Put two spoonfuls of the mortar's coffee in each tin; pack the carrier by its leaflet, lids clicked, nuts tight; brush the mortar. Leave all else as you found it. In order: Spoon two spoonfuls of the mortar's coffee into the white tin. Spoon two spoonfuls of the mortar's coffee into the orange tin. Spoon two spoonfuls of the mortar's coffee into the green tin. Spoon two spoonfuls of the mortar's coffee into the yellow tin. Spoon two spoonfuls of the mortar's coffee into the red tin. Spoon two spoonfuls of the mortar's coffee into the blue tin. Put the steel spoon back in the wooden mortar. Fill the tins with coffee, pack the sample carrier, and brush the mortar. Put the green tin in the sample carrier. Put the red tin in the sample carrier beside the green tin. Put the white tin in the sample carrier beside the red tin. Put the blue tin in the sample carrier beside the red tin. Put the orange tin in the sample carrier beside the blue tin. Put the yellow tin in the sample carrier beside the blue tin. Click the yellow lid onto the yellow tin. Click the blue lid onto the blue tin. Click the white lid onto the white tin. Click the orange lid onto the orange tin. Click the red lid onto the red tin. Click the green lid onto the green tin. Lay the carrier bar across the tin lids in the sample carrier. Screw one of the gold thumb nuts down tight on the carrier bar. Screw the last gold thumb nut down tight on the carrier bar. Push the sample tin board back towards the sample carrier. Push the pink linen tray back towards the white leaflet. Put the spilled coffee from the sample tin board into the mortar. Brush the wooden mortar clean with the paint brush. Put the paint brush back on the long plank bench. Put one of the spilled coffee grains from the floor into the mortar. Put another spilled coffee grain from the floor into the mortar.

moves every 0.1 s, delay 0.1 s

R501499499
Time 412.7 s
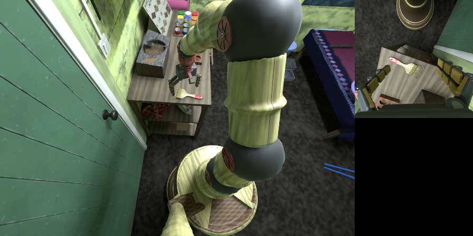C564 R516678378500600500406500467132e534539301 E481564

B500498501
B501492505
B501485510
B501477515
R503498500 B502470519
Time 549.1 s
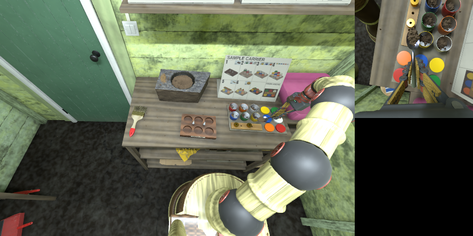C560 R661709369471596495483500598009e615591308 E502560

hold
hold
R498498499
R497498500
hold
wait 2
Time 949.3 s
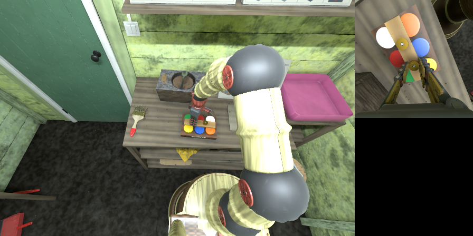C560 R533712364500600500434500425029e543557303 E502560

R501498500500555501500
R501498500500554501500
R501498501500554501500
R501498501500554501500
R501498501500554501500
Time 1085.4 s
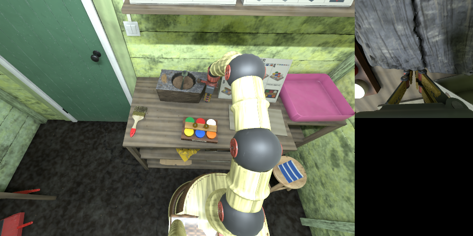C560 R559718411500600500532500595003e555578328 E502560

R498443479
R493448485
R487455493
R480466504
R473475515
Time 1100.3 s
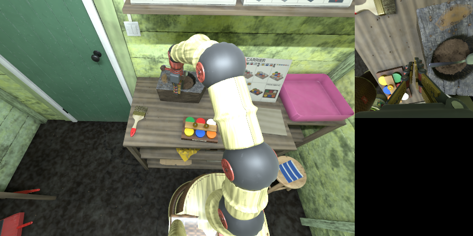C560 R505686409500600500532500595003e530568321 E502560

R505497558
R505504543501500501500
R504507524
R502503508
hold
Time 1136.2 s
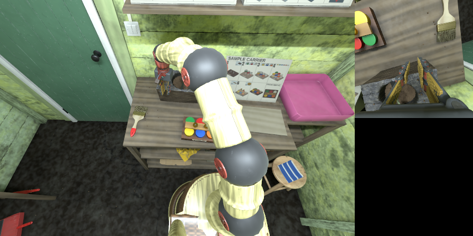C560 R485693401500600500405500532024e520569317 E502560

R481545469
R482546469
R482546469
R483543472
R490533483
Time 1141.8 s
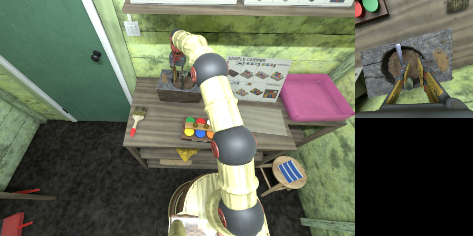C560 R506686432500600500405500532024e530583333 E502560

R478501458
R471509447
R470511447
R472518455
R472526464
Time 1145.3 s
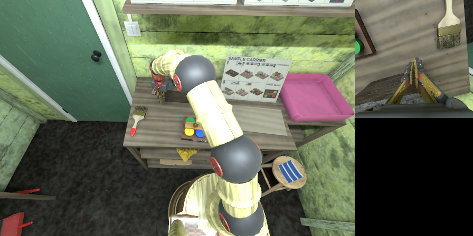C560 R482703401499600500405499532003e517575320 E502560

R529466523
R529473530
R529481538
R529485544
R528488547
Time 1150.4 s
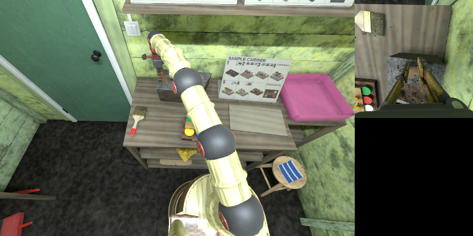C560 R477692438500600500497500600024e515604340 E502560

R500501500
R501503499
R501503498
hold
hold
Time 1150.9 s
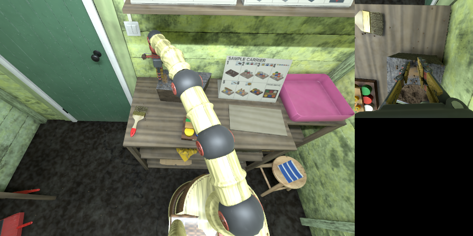C560 R477693439500600500497500600024e514606341 E502560

R501500498
R501497498
R500496498
R499497498
R500499497
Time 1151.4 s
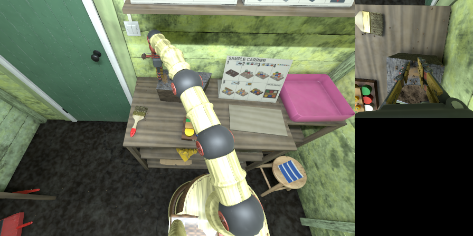C560 R477692438500600500497500600024e514606340 E502560

R501501497
R502501497
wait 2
R502501497500500500490
R502501497500500500490
R502501497500500500490
hold
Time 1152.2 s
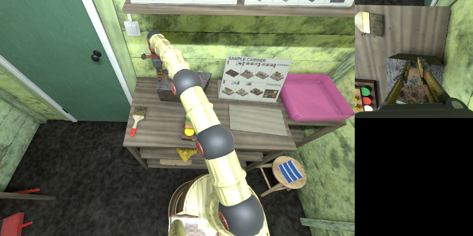C560 R476692439500600501497499600024e514606340 E502560

hold
R502501498500500500490
R502501499500500500490
hold
hold
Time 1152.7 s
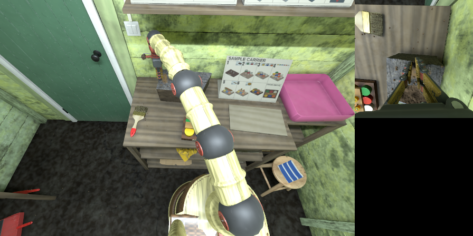C560 R477693439500600500497500600004e514607340 E502560

hold
R501495497
R501489497
R508483496
R520481493
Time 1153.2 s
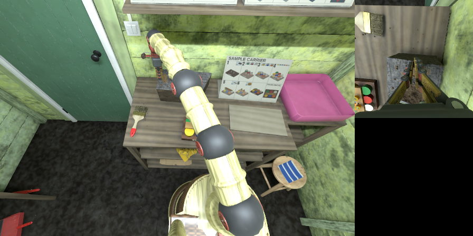C560 R478690438500600500497500600004e515603339 E502560

R535484490
R547490488
R554494487
R554495487
R543498489
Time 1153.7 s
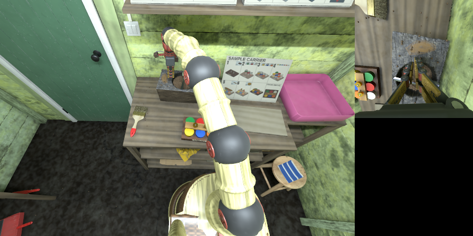C560 R498686433500600501497499600004e525588335 E502560

R524504493
R509506496
hold
hold
hold
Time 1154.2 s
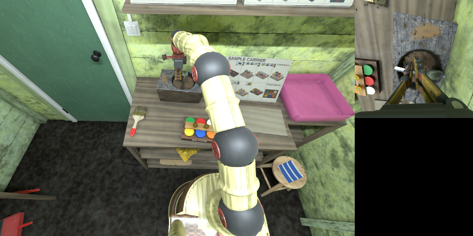C560 R508688431500600500497500600004e531583333 E502560

hold
R502498498500500500520
hold
hold
hold
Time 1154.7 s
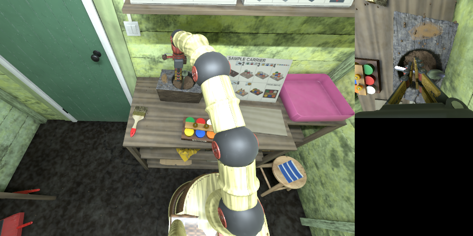C560 R508688431500600500497500600005e530583333 E502560

hold
hold
R501498499
hold
R501495499
R503489499
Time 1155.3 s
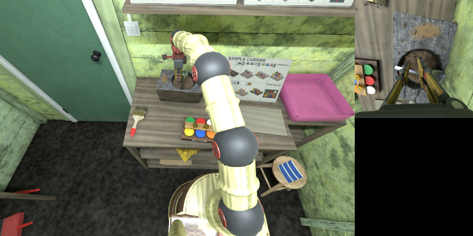C560 R508687431500600500497500600024e530583333 E502560

R517488500500494501500
R539494503500486501500
R556500505500480500500
R561502506500478500500
R560502505501478500500
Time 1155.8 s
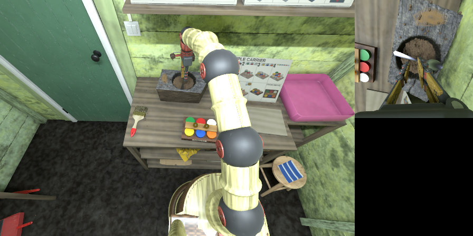C560 R525685433500600500474500597024e541581334 E502560

R559502505501478500500
R546504503500483499500
R525510501500491499500
R508514499
R501513499
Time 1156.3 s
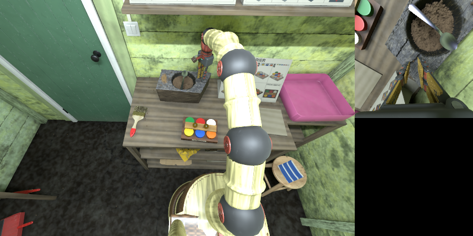C560 R547690435499600500448500585024e549583336 E502560

R500508499
hold
R501501498
hold
hold
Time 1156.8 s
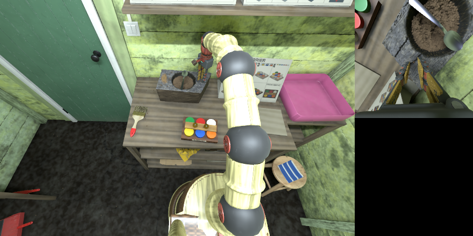C560 R548693435500600500448500585024e550584336 E502560

R501501498500500500490
R501501498500500500490
R501501498500500500490
hold
R500501499500500501485
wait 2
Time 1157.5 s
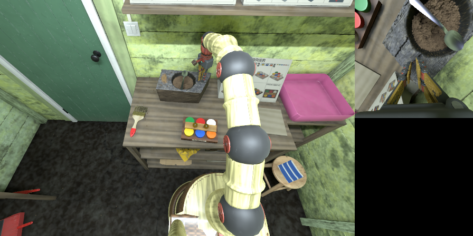C560 R548693435500600500448500585013e549585337 E502560

hold
hold
hold
hold
R501499497
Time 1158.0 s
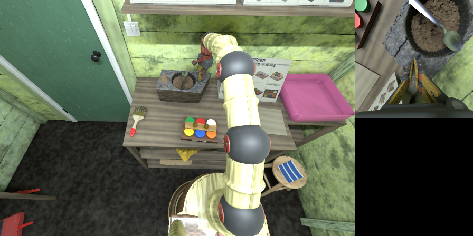C560 R547693435500600500448500585002e550585336 E502560

hold
hold
hold
hold
R501495499
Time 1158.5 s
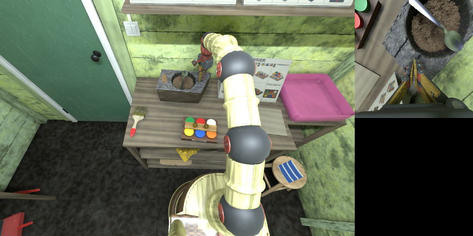C560 R547693435500600500448500585000e550584336 E502560

R501489499
R496480500
R486473503
R474478506
R465493509
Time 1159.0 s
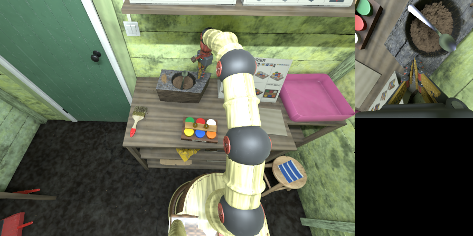C560 R544686436499600500448500585002e548582335 E502560

R466505509
R476509506
R488506502
R497501499
hold
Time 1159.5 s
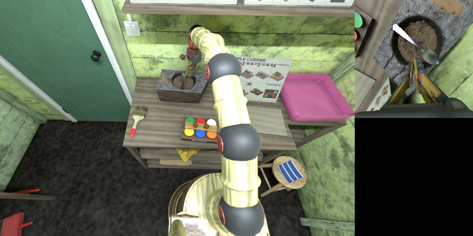C560 R530688440500600500448500585002e541588338 E502560

hold
hold
hold
hold
R500498499
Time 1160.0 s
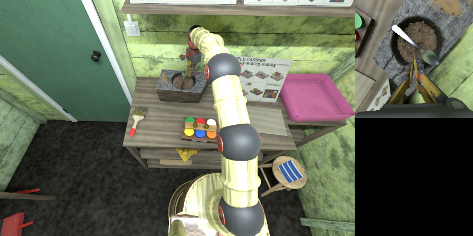C560 R530688440500600500448500585002e541588338 E502560

hold
R501499499
hold
hold
R501498499500500500522
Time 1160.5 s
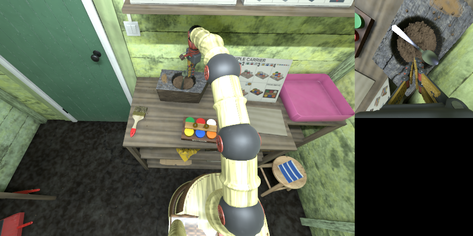C560 R530688440500600500448500585002e541589339 E502560

hold
R501498498
hold
hold
hold
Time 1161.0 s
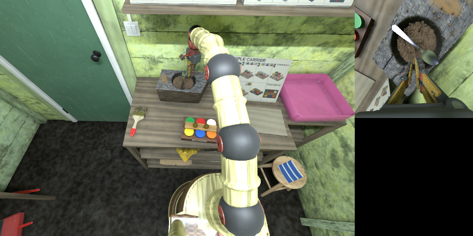C560 R530688440500600500448500585015e541589339 E502560

hold
hold
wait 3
R501498499501500500540
R501498499501500500540
R501498498500500500540
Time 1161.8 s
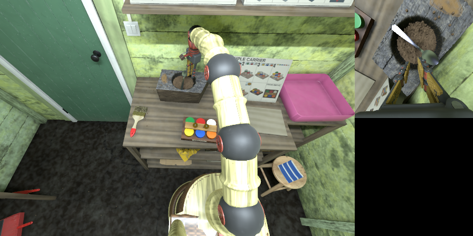C560 R530688440500600500448500585024e541588338 E502560

R501498498500500500540
R501498498500500500540
R501498498500500500540
R501498498500500500540
R501498499500500500540
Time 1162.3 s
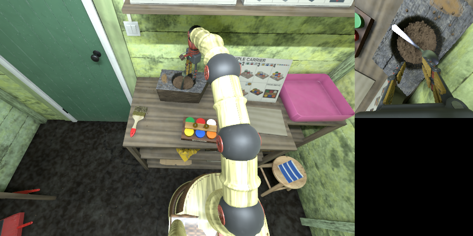C560 R530688440500600500448500585061e541588339 E502560

R501498499500500500537
hold
hold
hold
hold
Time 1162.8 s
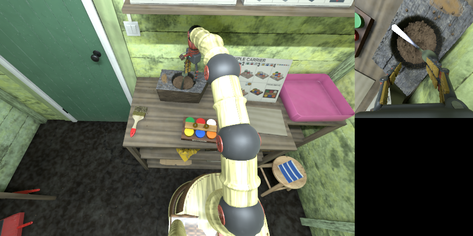C560 R530688440500600500448500585081e541589339 E502560

hold
hold
hold
R500497498
R500491496500497500500
R499486493500492500500
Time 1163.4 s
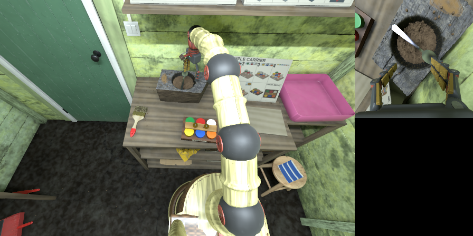C560 R530687440500600500447500585102e541588338 E502560

R494489483499477498500
R488495473497462495500
R486498468496455494500
R486499467496454494500
R487499468497454494500
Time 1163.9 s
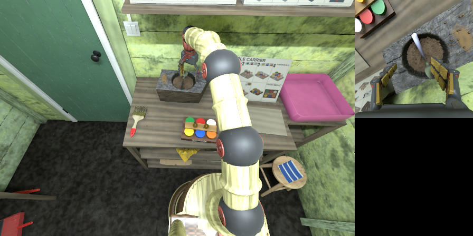C560 R525684430506600498413507548102e537580333 E502560

R487499468497453494500
R487499468496453494500
R486499468496454494500
R486499468496454494500
R486498468496453494500
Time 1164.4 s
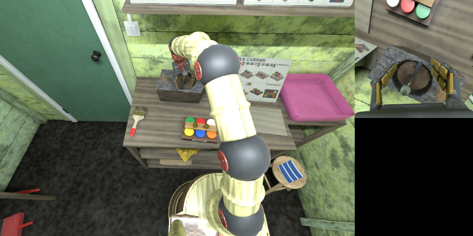C560 R516685412519598504413519453102e529566318 E502560

R486498468496453494500
R486499468496454494500
R486499469496454495500
R486499469496454495500
R486499469496454494500
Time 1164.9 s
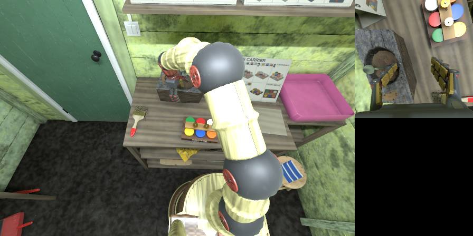C560 R508685396521596516485519403102e526556304 E502560

R486499468496454494500
R485499468496454495500
R486499468496454495500
R485499469496453495500
R486499470496454495500
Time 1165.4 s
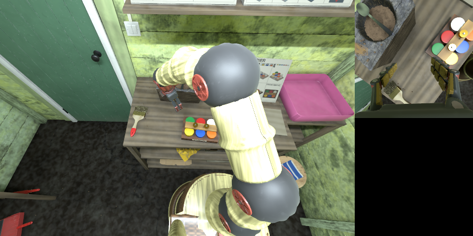C560 R500686381515596525561511422102e526550293 E502560

R487499472496460495500
R490499477497467496500
R493499484498477498500
R496499490498486499500
R499499494
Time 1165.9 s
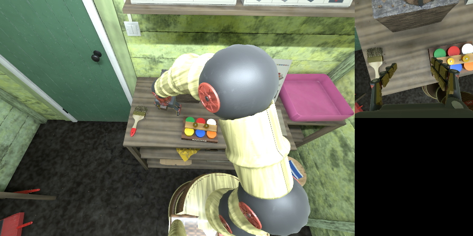C560 R493686368505596527598501479102e527545286 E502560

R501498498499498500500
R501498499
hold
hold
B501506500
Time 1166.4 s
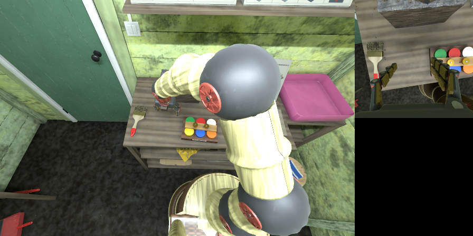C560 R492686367504597525599500485102e527545285 E502560

B502517500
B502528499
B503538499
B505547499
B505553499
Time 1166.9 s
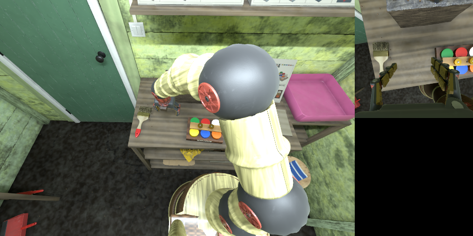C560 R491686367503597525599500485102e523545286 E502560

B505556499
B506556499
B505553499
B504548499
B504541499
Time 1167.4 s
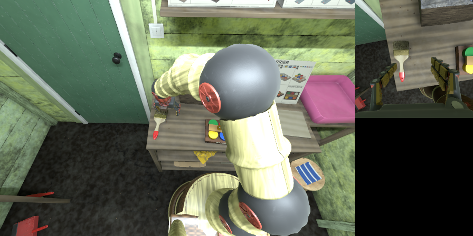C560 R493686367504597525599500485101e526544285 E502560

B503531499
B502520499
B501509500
hold
hold
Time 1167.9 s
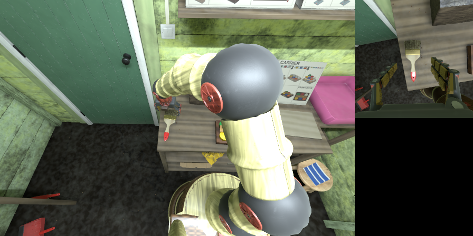C560 R494686367504597525599500485101e529544285 E502560

hold
hold
hold
hold
hold
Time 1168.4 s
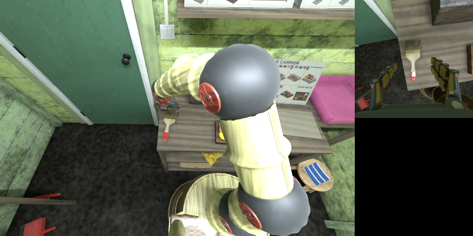C560 R492686367504597525599500485102e528545285 E502560

R501499499
R501503499e498507504
R501510499e498514503
R501518499e498521503
R501523499e497525505
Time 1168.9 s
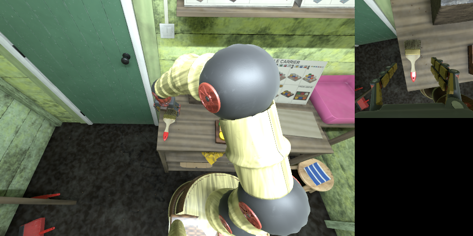C560 R492687367504597525599500485101e527545286 E502560

R501523499e497525505
R501521499e498523504
R501518499e498522503
R501518498e498522503
R501517499e498522503
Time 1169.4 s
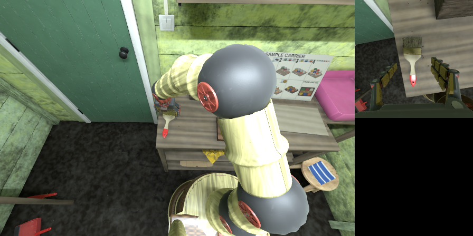C560 R492688367504597525599500485102e527546286 E502560

R501515499e499521502
R501509499e500516500
hold
hold
hold
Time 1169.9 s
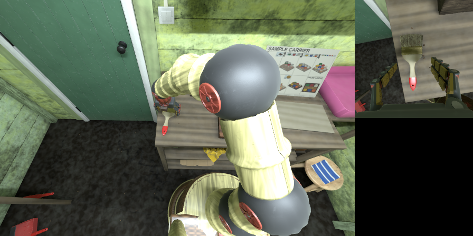C560 R492686367504597525599500485102e527544285 E502560

hold
hold
R500503503
R500508507
R500515513
